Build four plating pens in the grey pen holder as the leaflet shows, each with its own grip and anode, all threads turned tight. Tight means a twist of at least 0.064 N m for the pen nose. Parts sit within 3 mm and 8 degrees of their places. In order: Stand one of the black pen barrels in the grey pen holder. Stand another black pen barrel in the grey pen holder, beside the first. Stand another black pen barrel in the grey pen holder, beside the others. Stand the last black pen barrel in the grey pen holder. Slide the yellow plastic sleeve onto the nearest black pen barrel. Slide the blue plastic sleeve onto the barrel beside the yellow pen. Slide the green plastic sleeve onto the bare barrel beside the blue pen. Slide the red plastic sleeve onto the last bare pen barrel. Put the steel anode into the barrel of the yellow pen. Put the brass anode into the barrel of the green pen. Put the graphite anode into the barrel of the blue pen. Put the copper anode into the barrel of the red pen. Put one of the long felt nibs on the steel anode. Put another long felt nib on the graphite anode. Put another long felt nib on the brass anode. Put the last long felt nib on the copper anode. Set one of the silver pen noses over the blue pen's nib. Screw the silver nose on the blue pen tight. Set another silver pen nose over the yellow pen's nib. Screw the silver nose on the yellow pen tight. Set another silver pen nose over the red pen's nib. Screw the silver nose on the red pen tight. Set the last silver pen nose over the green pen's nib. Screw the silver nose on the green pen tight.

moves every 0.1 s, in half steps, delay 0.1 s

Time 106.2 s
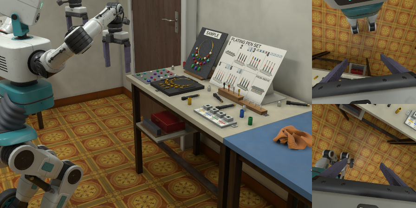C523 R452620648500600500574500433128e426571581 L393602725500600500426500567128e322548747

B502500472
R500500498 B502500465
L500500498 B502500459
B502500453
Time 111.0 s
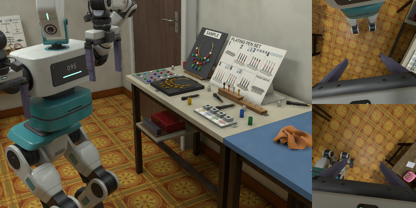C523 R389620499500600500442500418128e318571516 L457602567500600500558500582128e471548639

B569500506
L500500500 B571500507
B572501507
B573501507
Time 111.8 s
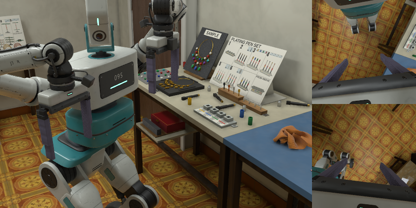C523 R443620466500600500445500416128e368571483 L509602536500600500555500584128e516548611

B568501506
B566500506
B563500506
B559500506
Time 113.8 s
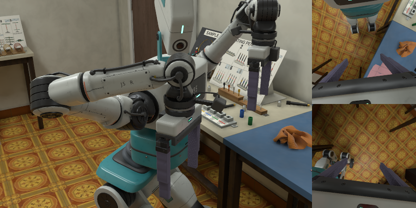C523 R513620426500600500449500414128e441571438 L576602503501600500547500588128e583548575

L534500584497468494482e511488589
L539502591499466494500e503488596
L539502593499466494485e503496594
L543504593499464494500e503504591
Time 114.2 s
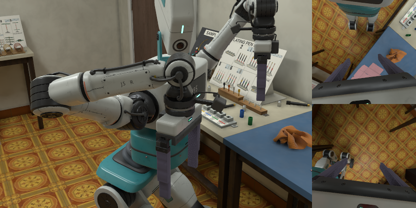C523 R513620427500600500449500414128e441571438 L584603521505600498525500597102e586546594

L545504593501464492491e498508587
L545506593501466492500e496512583
L547508592501466494492
L549512592503464494500e512536573
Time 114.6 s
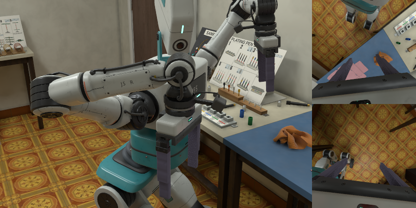C523 R513620426500600500449500414128e441571438 L595604544512599499495501600084e586549619

L549514592503464492492e513540567
L549514590503466492500e503538564
L551514590503466494493e504542560
L551518590505464493500
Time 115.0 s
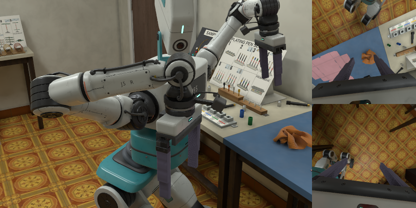C523 R513620427500600500449500414128e441571438 L604607562516599504472501596069e587556631

L553522589505464493500e509550551
L551522588505466493500e511558547
L553524588507466493500e506556544
L553528588507464493500e499550538
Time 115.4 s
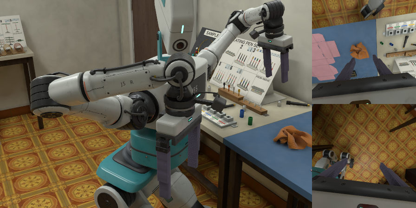C523 R513620427500600500449500414128e441571438 L615612581518598510448501585069e589568643

L552528586507464493500e499550536
L552530586507464493500e495542533
L552534586507464493500e488534530
L552534584507466495500e486526526
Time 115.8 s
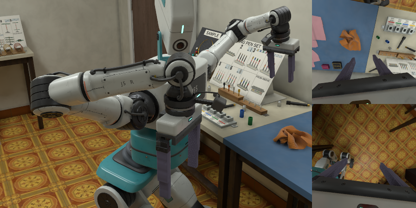C523 R513620426500600500449500414128e441571438 L627619600518596520427500568069e588579651

L552536582507466495500e489524520
L554538581509464495500e494528517
L552540582509464495500e500530512
L552542580509466495500e505532507
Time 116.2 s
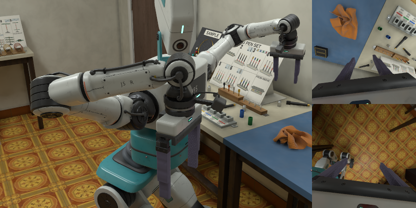C523 R513620426500600500449500414128e441571438 L638627618515595529411500546069e586586656

L552544580508466497500e507534505
L551548578508464497500e510532501
L551548576510464497500e514528496
L549550576510466497500e517522492
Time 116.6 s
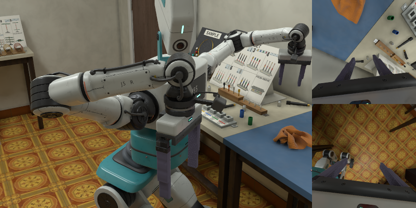C523 R513620427500600500449500414128e441571438 L649639637506592538402499517069e588594657

L549552574510466497500e518514487
L548554572510464499500e525508478
L550556568510466499500
L550558566508466499500
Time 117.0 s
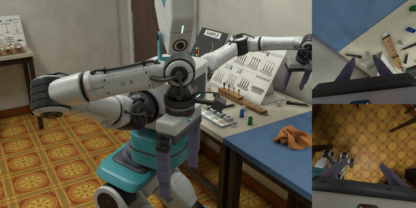C523 R513620426500600500449500414128e441571438 L658650651496590543400499493069e592596654

L547558564508466499500
L543554559508470499500
L539548549506474499500
L531538536506480499500
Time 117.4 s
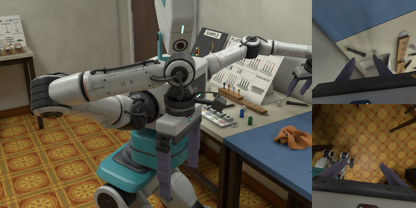C523 R513620427500600500449500414128e441571438 L668663666483587545406499466069e605597639

L524528525504488499500
L516514512502494498500
L508504503
hold
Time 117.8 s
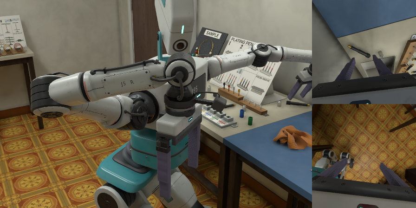C523 R513620426500600500449500414128e441571438 L670667669479587546408499460069e610601631

hold
hold
hold
L504492499492502497500
L508488499485502492500
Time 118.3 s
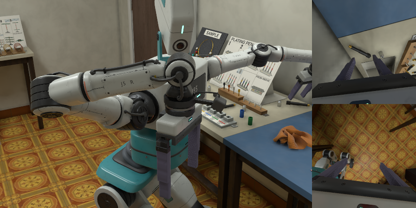C523 R513620426500600500449500414128e441571438 L671667669480587546408500460069e610601631

L506500499483500492500
L504514497485500494500
L504514497
hold
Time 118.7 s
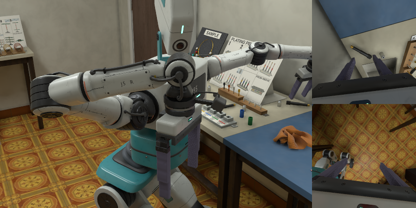C523 R513620426500600500449500414128e441571438 L672667669485592536408500461069e608601635

hold
hold
hold
L496518503498500500488
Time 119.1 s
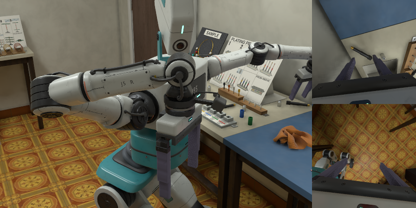C523 R513620427500600500449500414128e441571438 L672668669485593535408500461069e608601635

L495536507
L495542509
L497536506
L499520504
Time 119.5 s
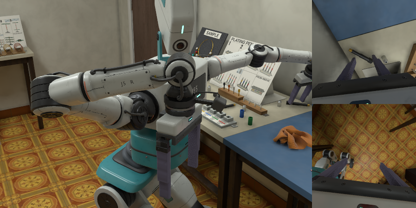C523 R513620426500600500449500414128e441571438 L671676670485593534408500461057e608604636

hold
hold
L500500500500502500460
L500500500500502500460
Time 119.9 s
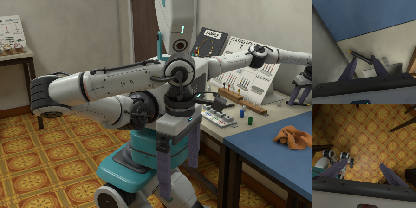C523 R513620426500600500449500414128e441571438 L671676670485593534408500461048e608604636

L500500500500500500463
hold
hold
hold
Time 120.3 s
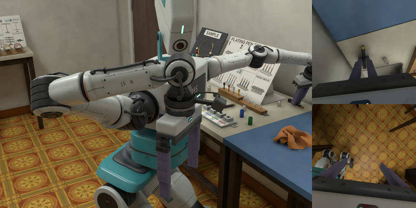C523 R513620426500600500449500414128e441571438 L671676670486593534408500462015e607604636

L500500500500500500505
hold
hold
hold
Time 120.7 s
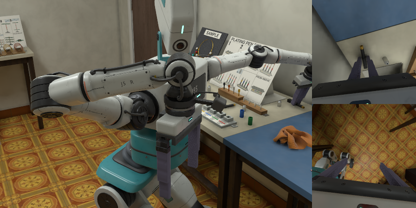C523 R513620426500600500449500414128e441571438 L671676670485593534408500462020e607604636

L500500500500500500480
hold
hold
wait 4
Le497512506
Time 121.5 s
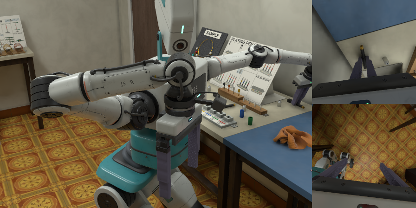C523 R513620426500600500449500414128e441571438 L671676670485593534408500462015e607604636

hold
Le499514506
hold
Le497516506
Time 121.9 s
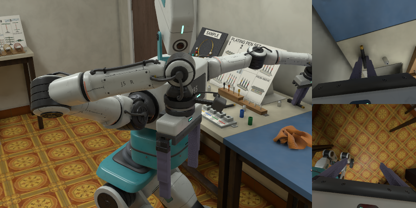C523 R513620426500600500449500414128e441571438 L671676670486593534408500462015e607607637

Le497516505
Le497518505
Le497520505
Le497520505
Le497520505
Re500500500 Le496552503
hold
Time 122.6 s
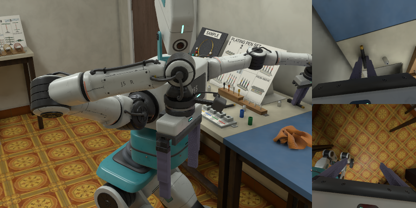C523 R513620426500600500449500414128e441571438 L672676670486593534408500462015e607607637

Le498552498
hold
Le501530494
hold
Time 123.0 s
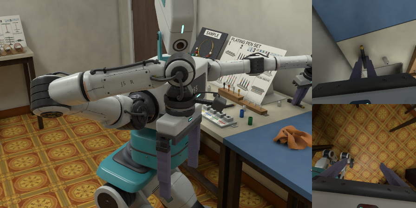C523 R513620427500600500449500414128e441571438 L671676671485593534408500462015e607615637

Le501514494
L502492500
L500470500
L492456497
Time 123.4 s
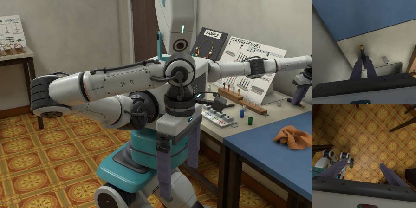C523 R513620427500600500449500414128e441571438 L671675671485593534408499462015e607618636

L470458490
L451466485
L432470477
L417474469498498500500
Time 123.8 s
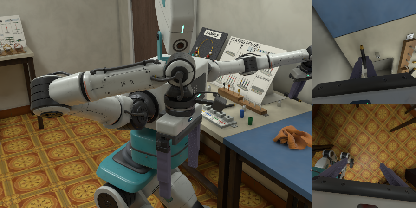C523 R513620427500600500449500414128e441571438 L664666668486593535407501462015e601617645

L410474460
L410474452
L420472451
L435470457
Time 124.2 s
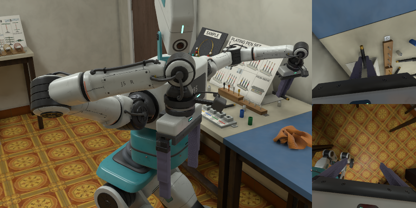C523 R513620426500600500449500414128e441571438 L646660659487593536408502462015e586610661

Re500500500 L448468461e478464513
L452462462e479454509
L448454459e479446507
L455456466e478450505
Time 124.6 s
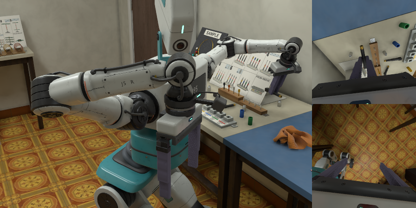C523 R513620427500600500449500414128e441571438 L634652651486593535408501462015e580601665

L466468476498500502500e484454500
L480482485e490470499
hold
hold
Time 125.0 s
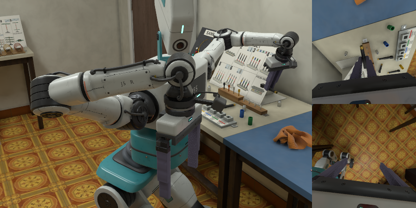C523 R513620426500600500449500414128e441571438 L628646646486593535408500462015e576592665

hold
L500500500
B499500498
B491500488
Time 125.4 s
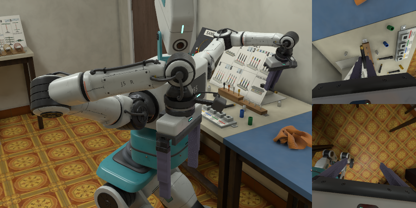C523 R513620426500600500449500414128e441571438 L628646646486593535408500462015e576592665

B477501472
R494498501 L498498500 B464501455
L498498500 B455502444
L500500498 B452502441
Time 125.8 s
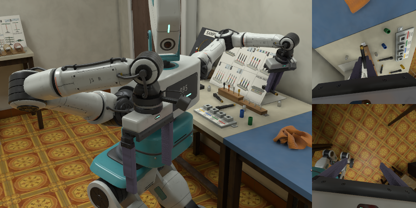C523 R491620432500600500441500419128e425571447 L627646638489593536404500471015e577592663

B455502445
B465502455
B478501472
L502502500 B491501491
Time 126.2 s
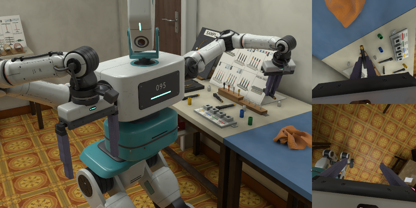C523 R457620445501600500429500429128e392571472 L624646628495593537401500486015e579592660

R504502497 L500500502 B492500509
B482500523
R500498502 B468499535
L499500504 B456498545
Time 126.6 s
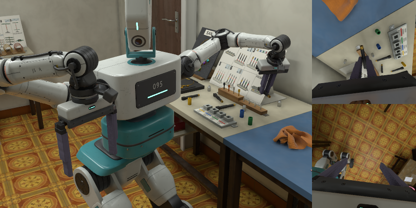C523 R458621448500600500432500427128e390571475 L617646638493593537402500482015e573592665

L498500502 B446497554
R500500502 L498498502 B440497561
B437496565
B437496566
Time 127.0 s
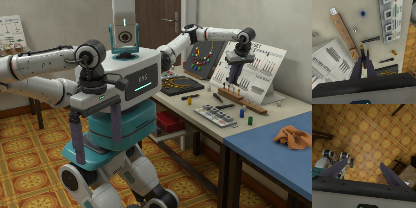C523 R461620463500600500446500416128e390570477 L585646678487593535406500466015e540591694

B439496564
B444497559
B452498551
B462498541
